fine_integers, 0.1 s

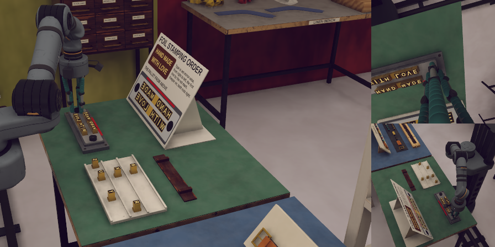R 402 441 31, 0 -1 -100, -47 88 -1, 24. Base. Camera 80 -1231 853, 37 81 -47, 91 -40 2
40238,44137,3091,7585,-30441,104,2437,0,0,0

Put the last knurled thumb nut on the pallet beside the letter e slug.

40238,44136,2991,1090,-31340,88,1751,1,9,0
